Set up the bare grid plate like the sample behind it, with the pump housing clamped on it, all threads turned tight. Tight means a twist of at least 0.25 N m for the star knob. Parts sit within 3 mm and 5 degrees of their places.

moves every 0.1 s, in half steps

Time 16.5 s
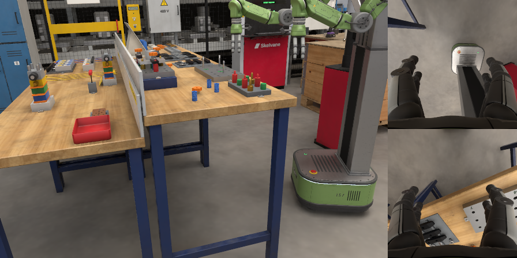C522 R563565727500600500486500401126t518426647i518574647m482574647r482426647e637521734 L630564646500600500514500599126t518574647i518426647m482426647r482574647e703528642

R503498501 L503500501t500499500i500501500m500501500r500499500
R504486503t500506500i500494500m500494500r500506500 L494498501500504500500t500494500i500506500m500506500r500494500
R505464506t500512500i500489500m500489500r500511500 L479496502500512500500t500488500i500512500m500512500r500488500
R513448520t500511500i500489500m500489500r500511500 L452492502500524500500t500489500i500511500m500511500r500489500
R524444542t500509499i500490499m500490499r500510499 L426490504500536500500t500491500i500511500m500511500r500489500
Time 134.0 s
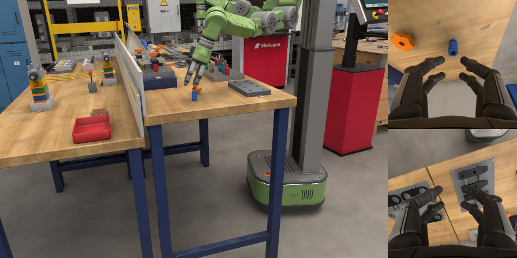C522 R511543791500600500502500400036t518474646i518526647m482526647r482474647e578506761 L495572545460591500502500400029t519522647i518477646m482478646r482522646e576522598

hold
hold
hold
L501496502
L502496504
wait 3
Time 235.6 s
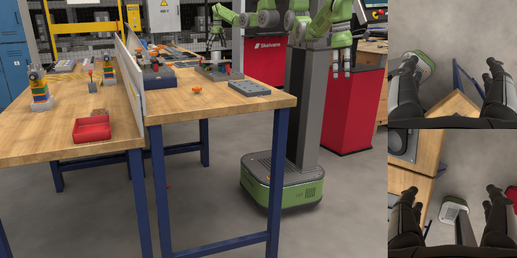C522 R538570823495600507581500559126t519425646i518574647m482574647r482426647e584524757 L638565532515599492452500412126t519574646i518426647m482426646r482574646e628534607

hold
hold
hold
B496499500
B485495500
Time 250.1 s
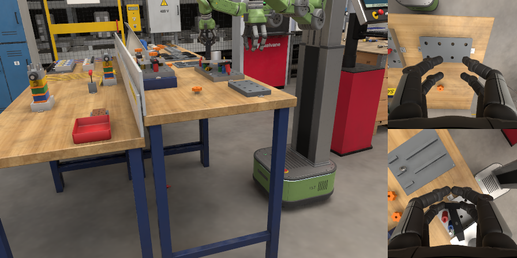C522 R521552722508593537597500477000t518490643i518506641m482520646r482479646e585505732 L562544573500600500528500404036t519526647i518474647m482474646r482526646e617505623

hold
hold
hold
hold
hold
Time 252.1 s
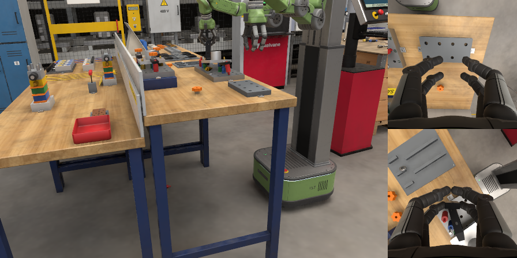C522 R521552722508593537597500477000t518490643i518506641m482520646r482479646e585505732 L562544573500600500528500404036t519526647i518474647m482474646r482526646e617505623

hold
hold
hold
hold
hold
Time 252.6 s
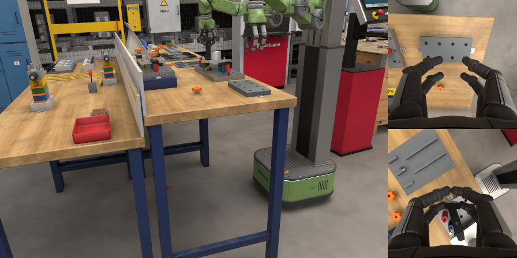C522 R521552722508593537597500477000t518490643i518506641m482520646r482479646e585505732 L562544573500600500528500404036t519526647i518474647m482474646r482526646e617505623

hold
hold
hold
hold
hold
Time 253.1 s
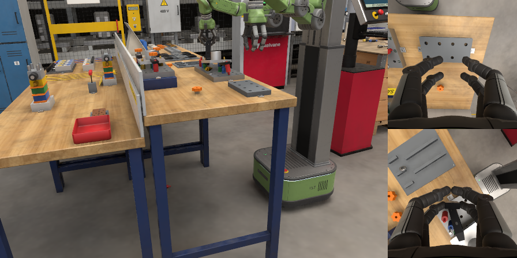C522 R521552722508593537597500477000t518490643i518506641m482520646r482479646e585505732 L562544573500600500528500404036t519526647i518474647m482474646r482526646e617505623

hold
hold
hold
hold
hold
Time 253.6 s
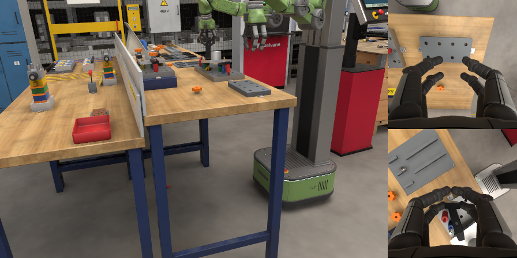C522 R521552722508593537597500477000t518490643i518506641m482520646r482479646e585505732 L562544573500600500528500404036t519526647i518474647m482474646r482526646e617505623

hold
hold
hold
R495494516502496499500
R487494531502492499500
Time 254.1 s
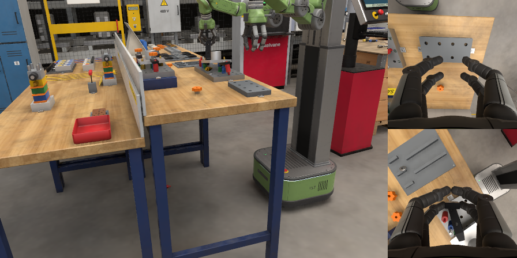C522 R520551723508592537597500478000t518490643i518506641m482520646r482479646e584505732 L562544573500600500528500404036t519526647i518474647m482474646r482526646e617505623

R476494546504490498500
R470496556504488498500e481518512 Le497498499
R467496559504486500500
R468498561505484502500
R467496562507484501500
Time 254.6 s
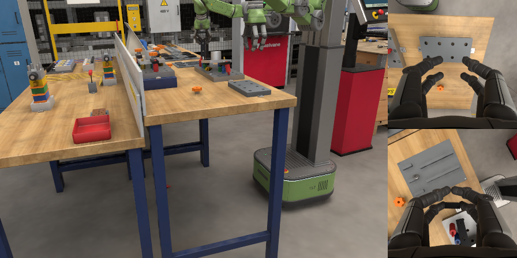C522 R511551737505591542599500489000t518490643i518506641m482520646r482479646e581509736 L562544573500600500528500404036t519526647i518474647m482474646r482526646e617505623

R467500559506484499500
R467500559507484501500
R467502559507484501500
R467504559506484504500
R467502559506484504500
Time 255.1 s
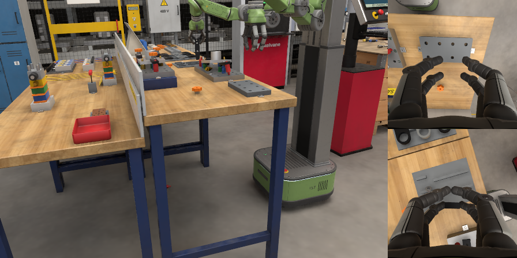C522 R502552753498588548600500504000t518490643i518506641m482520646r482479646e577513740 L562544573500600500528500404036t519526647i518474647m482474646r482526646e617505623

R470504560508484503500
R469504558507484501500
R467504559507482501500
R467504559508484503500e489506519
R470504556506484504500
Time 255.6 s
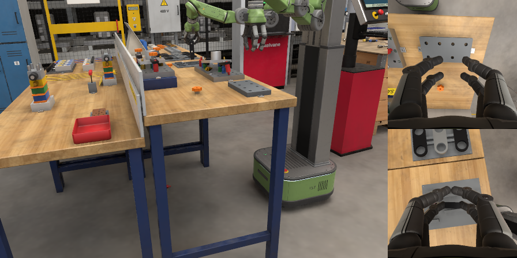C522 R492554769491584553598499519000t518490643i518506641m482520646r482479646e573517745 L562544573500600500528500404036t519526647i518474647m482474646r482526646e617505623

R474502549505486502500
R482500539505490502500
R489500523504492503500
R495498512
R499498507
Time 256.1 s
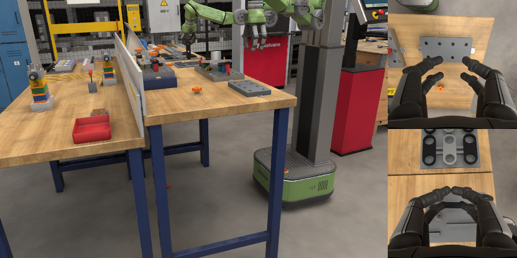C522 R487555778485582555596500527000t518490643i518506641m482520646r482479646e572518748 L562544573500600500528500404036t519526647i518474647m482474646r482526646e617505623

R502498504500498500500
R502498504
hold
hold
hold
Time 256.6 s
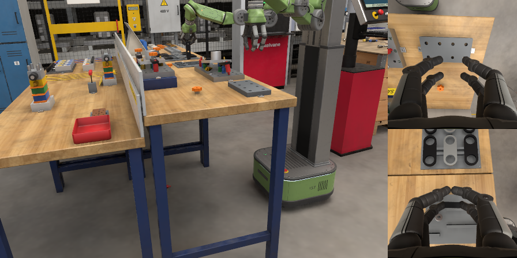C522 R486555779484582555596499528000t518490643i518506641m482520646r482479646e572518748 L562544573500600500528500404036t519526647i518474647m482474646r482526646e617505623

hold
hold
hold
hold
hold
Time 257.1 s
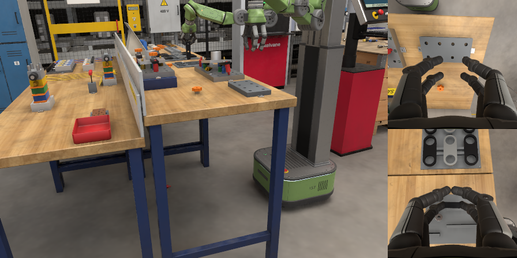C522 R486555779484582555596500528000t518490643i518506641m482520646r482479646e572518749 L562544573500600500528500404036t519526647i518474647m482474646r482526646e617505623

hold
hold
hold
hold
hold
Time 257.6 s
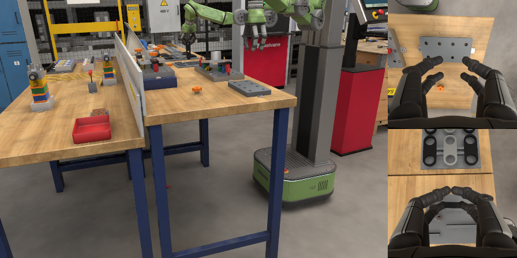C522 R486555779484582555596499528000t518490643i518506641m482520646r482479646e572518748 L562544573500600500528500404036t519526647i518474647m482474646r482526646e617505623

hold
hold
hold
hold
hold
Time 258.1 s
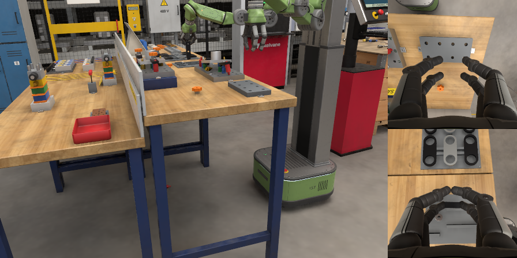C522 R486555779484582555596499528000t518490643i518506641m482520646r482479646e572518748 L562544573500600500528500404036t519526647i518474647m482474646r482526646e617505623

hold
hold
hold
hold
hold
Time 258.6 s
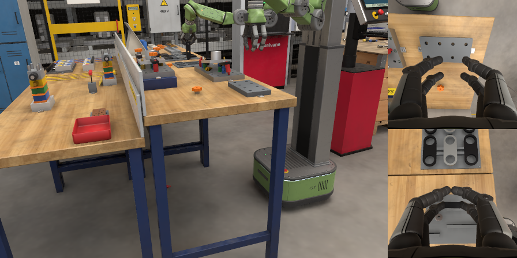C522 R486555779484582555596499528000t518490643i518506641m482520646r482479646e572518748 L562544573500600500528500404036t519526647i518474647m482474646r482526646e617505623

hold
hold
hold
hold
hold
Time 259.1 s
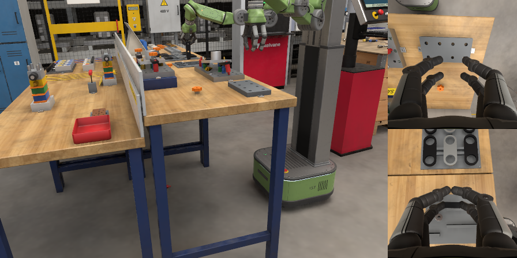C522 R486555779484582555596499528000t518490643i518506641m482520646r482479646e572518748 L562544573500600500528500404036t519526647i518474647m482474646r482526646e617505623

hold
hold
hold
hold
hold
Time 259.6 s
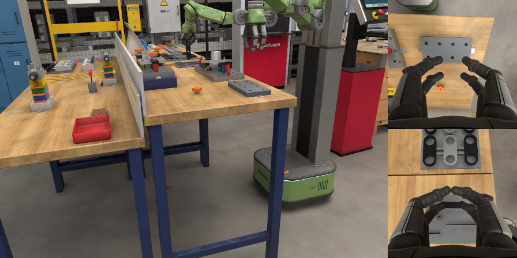C522 R486555779484582555596499528000t518490643i518506641m482520646r482479646e572518748 L562544573500600500528500404036t519526647i518474647m482474646r482526646e617505623

hold
hold
hold
hold
hold
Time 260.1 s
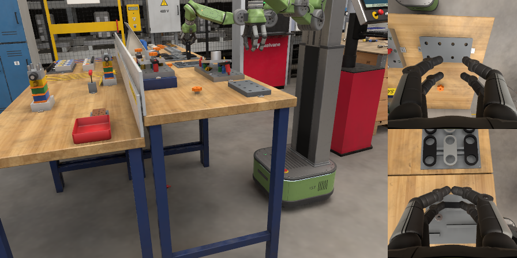C522 R486555779484582555596499528000t518490643i518506641m482520646r482479646e572518748 L562544573500600500528500404036t519526647i518474647m482474646r482526646e617505623

hold
R502506504
R500514504
R501518502
R504514494
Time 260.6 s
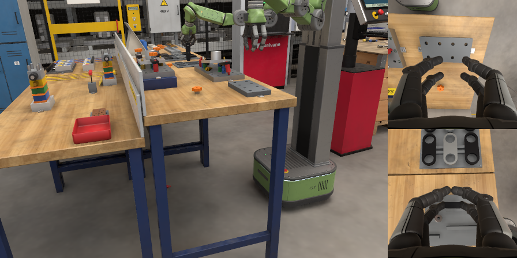C522 R486558779485582555596499528000t518490643i518506641m482520646r482479646e572520749 L562544573500600500528500404036t519526647i518474647m482474646r482526646e617505623

R510508479
R511500469
R511498465
R512500467
R512504467 L503498501
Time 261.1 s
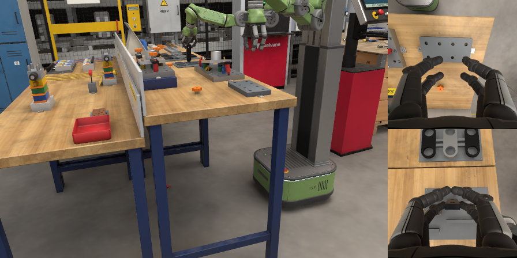C522 R488560772484582555596500528000t518490643i518506641m482520646r482479646e574521746 L562544573500600500528500404036t519526647i518474647m482474646r482526646e617505623

R512504467
R511506469
R511510469
R512514471
R510518472
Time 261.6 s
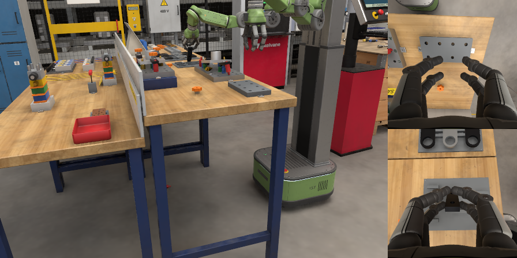C522 R490563763484582555596500528000t518490643i518506641m482520646r482479646e576523742 L562544573500600500528500404036t519526647i518474647m482474646r482526646e617505623

R510520475
R510520475
R510522479
R507526483
R506530486
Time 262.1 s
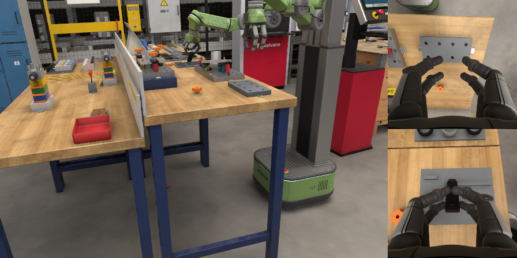C522 R492569757484582555596499528000t518490643i518506641m482520646r482479646e577526740 L562544573500600500528500404036t519526647i518474647m482474646r482526646e617505623

R505530488
R506530490
R506528490
R505524493
R504518495
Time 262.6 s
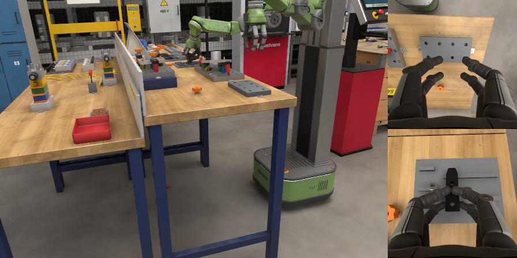C522 R493577754485582555596499528000t518490643i518506641m482520646r482479646e578529739 L562544573500600500528500404036t519526647i518474647m482474646r482526646e617505623

R504516498
R504516498
R504516498
R502514499
hold
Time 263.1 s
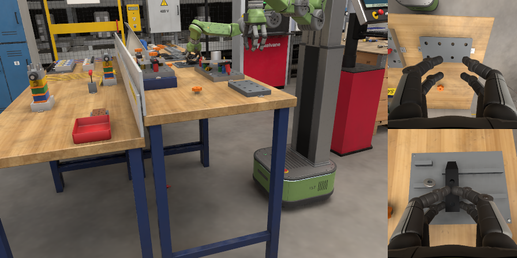C522 R493582754485582555596499528000t518490643i518506641m482520646r482479646e578531739 L562544573500600500528500404036t519526647i518474647m482474646r482526646e617505623

hold
R503498501
hold
hold
hold
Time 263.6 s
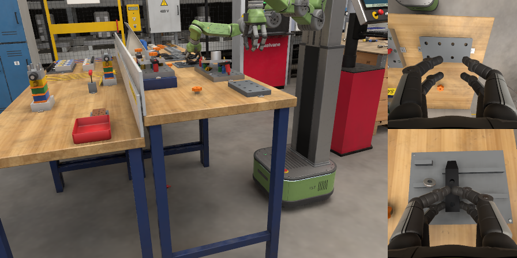C522 R493582753484582555596500528000t518490643i518506641m482520646r482479646e578531739 L562544573500600500528500404036t519526647i518474647m482474646r482526646e617505623

hold
R504498503
hold
hold
hold
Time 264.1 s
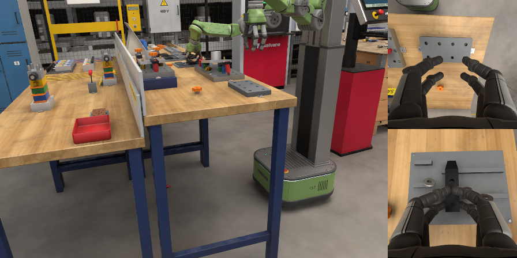C522 R493582754484582555596499528000t518490643i518506641m482520646r482479646e578531739 L562544573500600500528500404036t519526647i518474647m482474646r482526646e617505623

R501498502
hold
hold
hold
hold
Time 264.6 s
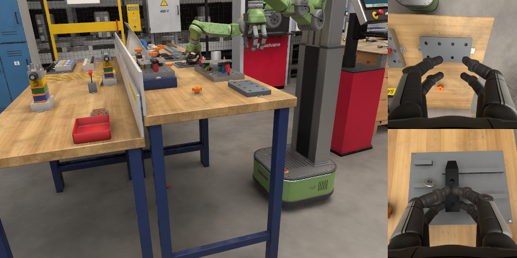C522 R493582754484582555596499528000t518490643i518506641m482520646r482479646e578531739 L562544573500600500528500404036t519526647i518474647m482474646r482526646e617505623

hold
hold
hold
hold
hold
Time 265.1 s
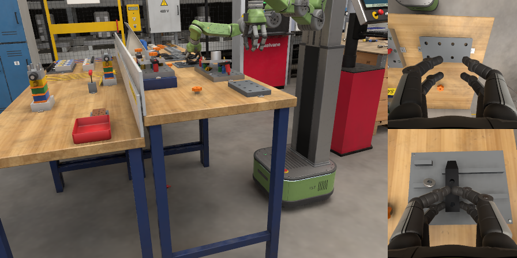C522 R493582754484582555596499528000t518490643i518506641m482520646r482479646e578531739 L562544573500600500528500404036t519526647i518474647m482474646r482526646e617505623

hold
hold
hold
hold
hold
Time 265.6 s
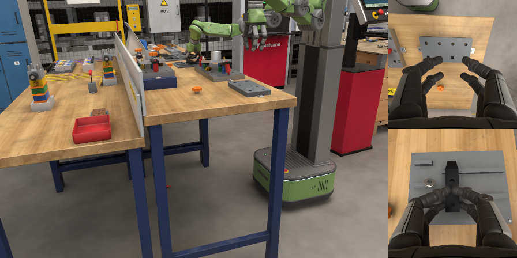C522 R493582754484582555596499528000t518490643i518506641m482520646r482479646e578531739 L562544573500600500528500404036t519526647i518474647m482474646r482526646e617505623

hold
hold
hold
hold
hold
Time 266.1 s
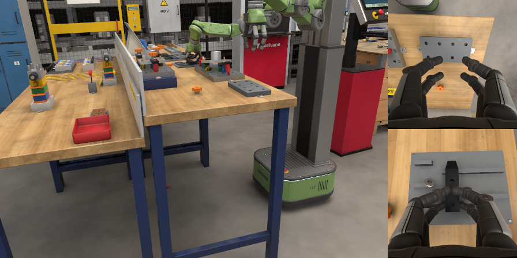C522 R493582754484582555596499528000t518490643i518506641m482520646r482479646e578531739 L562544573500600500528500404036t519526647i518474647m482474646r482526646e617505623

hold
hold
hold
hold
hold
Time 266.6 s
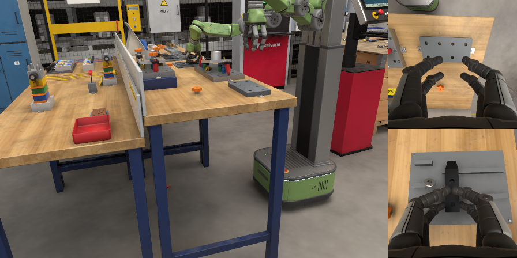C522 R493582754484582555596499528000t518490643i518506641m482520646r482479646e578531739 L562544573500600500528500404036t519526647i518474647m482474646r482526646e617505623

hold
hold
hold
hold
hold
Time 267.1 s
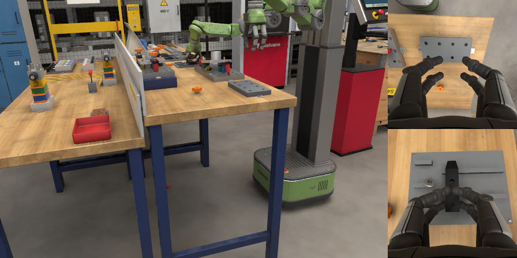C522 R493582754484582555596499528000t518490643i518506641m482520646r482479646e578531739 L562544573500600500528500404036t519526647i518474647m482474646r482526646e617505623

hold
hold
hold
Rt500499500i500501500m500484494r500516494
Rt500494502i500507502m500491497r500510497
